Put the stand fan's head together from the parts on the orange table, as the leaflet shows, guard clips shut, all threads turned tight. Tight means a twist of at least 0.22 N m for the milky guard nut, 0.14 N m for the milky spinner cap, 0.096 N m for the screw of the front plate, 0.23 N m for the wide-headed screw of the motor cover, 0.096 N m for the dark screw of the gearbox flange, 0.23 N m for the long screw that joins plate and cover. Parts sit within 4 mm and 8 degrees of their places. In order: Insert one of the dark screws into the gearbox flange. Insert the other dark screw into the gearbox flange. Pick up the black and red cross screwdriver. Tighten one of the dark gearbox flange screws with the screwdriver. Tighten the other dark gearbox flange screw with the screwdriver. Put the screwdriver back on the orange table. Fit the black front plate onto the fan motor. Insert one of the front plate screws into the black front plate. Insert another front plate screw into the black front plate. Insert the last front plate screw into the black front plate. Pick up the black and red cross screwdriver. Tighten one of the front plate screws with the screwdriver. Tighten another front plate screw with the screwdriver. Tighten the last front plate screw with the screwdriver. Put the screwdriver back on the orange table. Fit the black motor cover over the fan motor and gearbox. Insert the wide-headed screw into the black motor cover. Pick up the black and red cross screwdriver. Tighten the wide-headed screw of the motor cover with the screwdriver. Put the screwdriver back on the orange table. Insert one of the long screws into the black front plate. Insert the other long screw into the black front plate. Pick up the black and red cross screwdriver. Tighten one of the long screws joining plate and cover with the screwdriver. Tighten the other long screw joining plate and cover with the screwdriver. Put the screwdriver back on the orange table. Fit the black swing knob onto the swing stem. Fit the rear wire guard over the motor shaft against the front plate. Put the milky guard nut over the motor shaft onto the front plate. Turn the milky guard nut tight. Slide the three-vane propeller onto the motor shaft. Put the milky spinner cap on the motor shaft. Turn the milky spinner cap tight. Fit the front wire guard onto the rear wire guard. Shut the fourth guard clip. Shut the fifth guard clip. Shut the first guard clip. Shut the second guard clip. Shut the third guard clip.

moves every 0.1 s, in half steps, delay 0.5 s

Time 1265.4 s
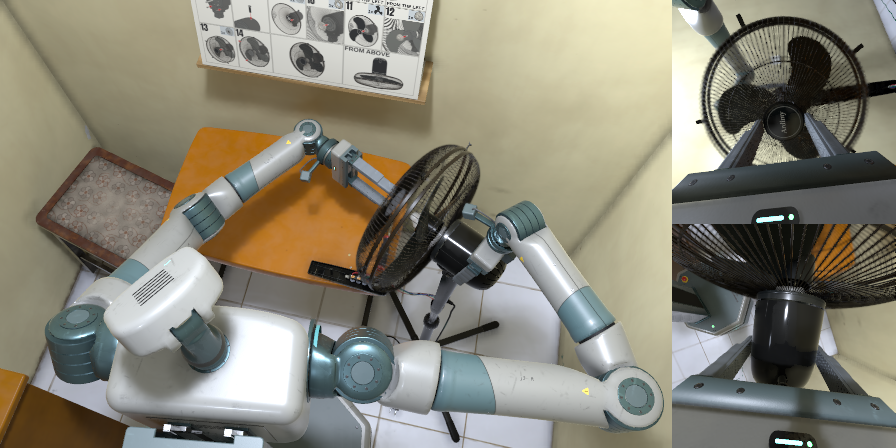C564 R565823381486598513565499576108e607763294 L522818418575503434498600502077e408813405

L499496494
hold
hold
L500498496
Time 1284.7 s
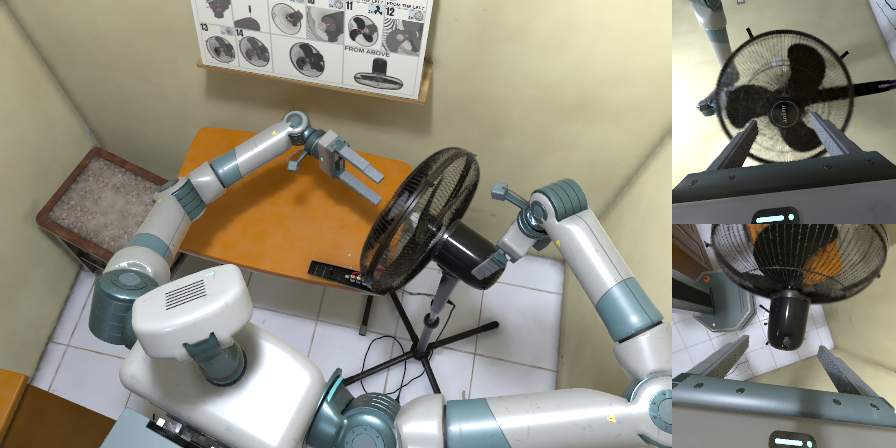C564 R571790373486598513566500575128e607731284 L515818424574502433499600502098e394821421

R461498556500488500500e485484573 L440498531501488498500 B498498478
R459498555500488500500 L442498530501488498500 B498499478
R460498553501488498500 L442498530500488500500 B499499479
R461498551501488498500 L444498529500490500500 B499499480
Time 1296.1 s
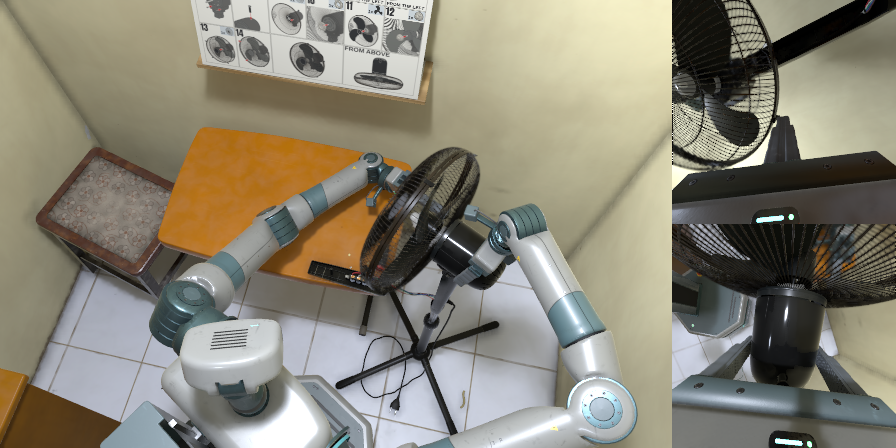C564 R566823381486598513565499576108e595759289 L560860429571479433531595502000e447858421

L497490493
hold
L497488493
hold
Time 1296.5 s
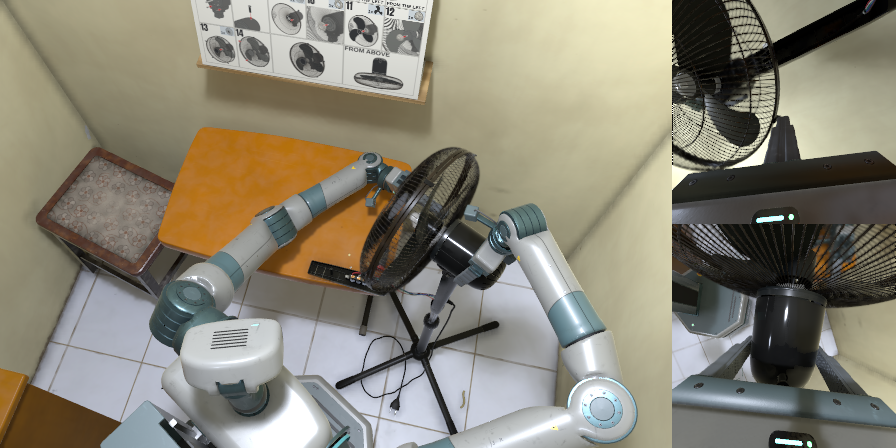C564 R566823381485598513564499577108e595759289 L559859429571479433530595503000e446859421

hold
hold
L492504514502500497500
L482518533508498495500
L455522557518490490500
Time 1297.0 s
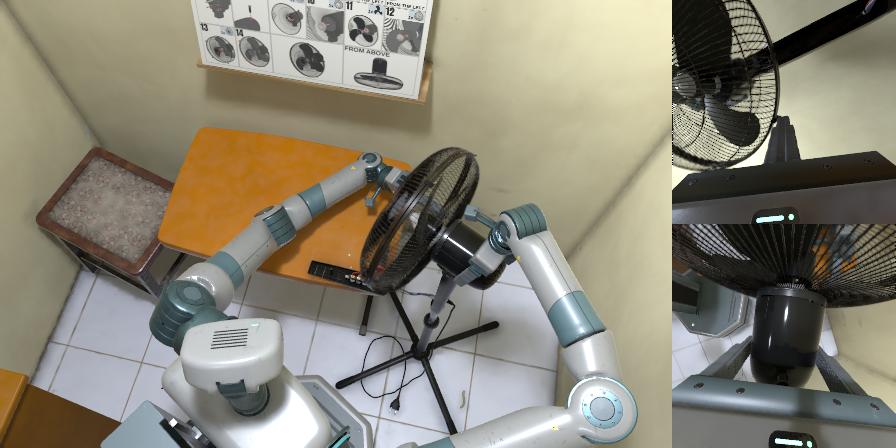C564 R566823381485598513564499577108e595759289 L559859429571480433530595503000e445859421

L428516563529484487500
L417500542537480486500
L417482512542478486500
L424472486543478484500
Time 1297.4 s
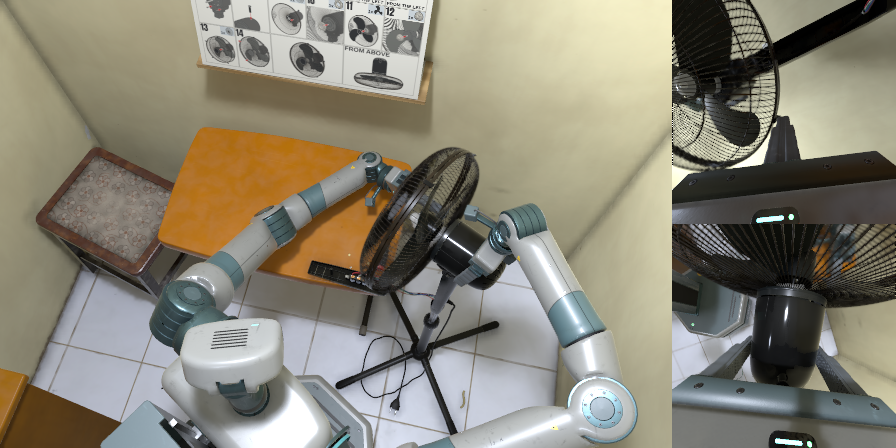C564 R566823381485598513564499577108e595759289 L559860431571480433531595504000e446858421

L421464467546476484500
L412456459550474480500
L403450451559470478500
L395446442565468475500
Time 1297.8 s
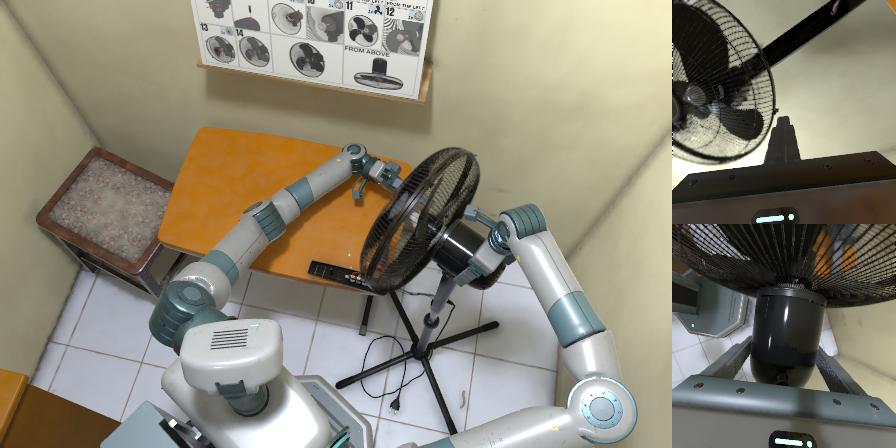C564 R566823381486598513565499576108e595759289 L548861439576486437536590524000e433860424

L395454430569466472500
L401474413572464472500
L414498397572464472500
R499498497502498501500 L428520385569466472500e376542397
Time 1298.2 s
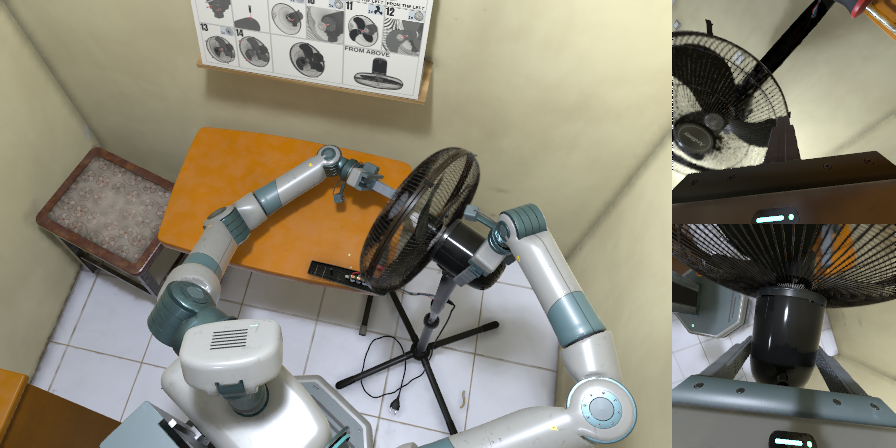C564 R566823381486598513565499576108e595759289 L535856434584494446539576552000e407865423

L441534379566468473500
L448544376564470474500
L454546377563470475500
L459546380559470478500
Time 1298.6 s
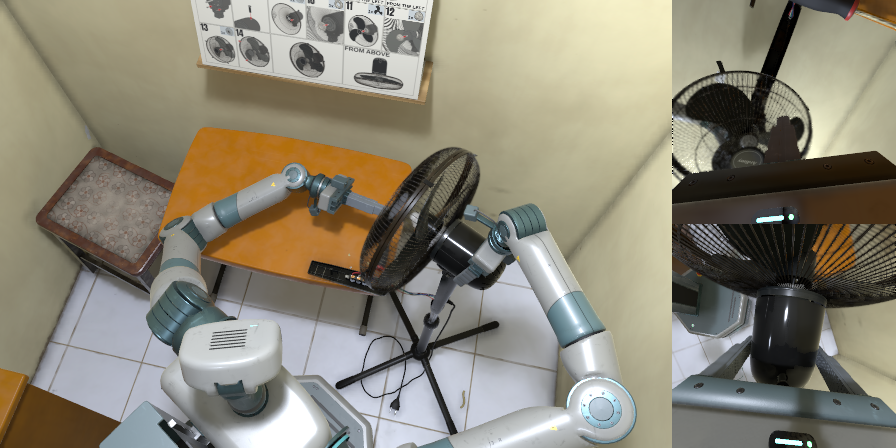C564 R566823381486598513565499576108e595759289 L519852422593500463533544583000e379867414

L476546388550474480500
L505542404535484486500
L526536429
L528522456
